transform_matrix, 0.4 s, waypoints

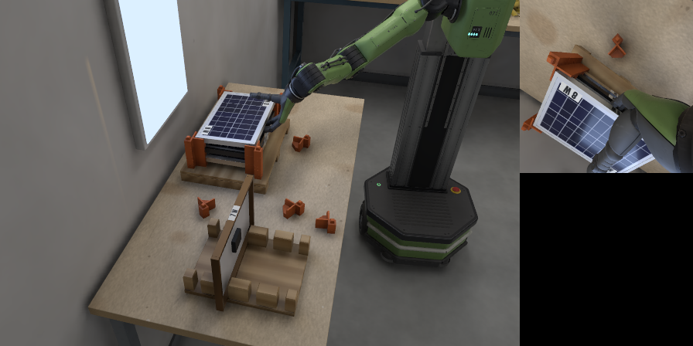R 440 -714 181, -14 -96 -23, 1 23 -97, 96, tips 15 -10 124, 21 110 122, 4 103 125, -13 104 122. Base. Camera 1695 -551 972, -76 -10 -64, -12 99 0
matrix: -0.991 0.013 -0.135 0.440 0.135 0.234 -0.963 -0.714 0.019 -0.972 -0.234 0.181; gripper: 0.096; thumb: 0.015 -0.010 0.124; index: 0.021 0.110 0.122; middle: 0.004 0.103 0.125; ring: -0.013 0.104 0.122
base: 0.000 0.000 0.000

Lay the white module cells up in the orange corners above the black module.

matrix: -0.990 0.016 -0.137 0.443 0.136 0.244 -0.960 -0.693 0.018 -0.970 -0.244 0.186; thumb: 0.016 -0.013 0.123; index: 0.021 0.105 0.125; middle: 0.004 0.106 0.125; ring: -0.013 0.108 0.122
